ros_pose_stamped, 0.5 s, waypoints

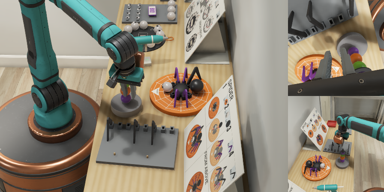R 508 -309 949, 4 15 -99, -99 16 -1, 20. Camera 798 -1572 2042, -14 75 -65, 99 16 -3
pose: {position: {x: 0.5077, y: -0.3093, z: 0.9491}, orientation: {x: -0.645, y: 0.760, z: 0.044, w: 0.062}}
gripper: {position: 0.0200}

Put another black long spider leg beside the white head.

pose: {position: {x: 0.4426, y: -0.3837, z: 0.9139}, orientation: {x: -0.714, y: 0.694, z: -0.064, w: -0.058}}
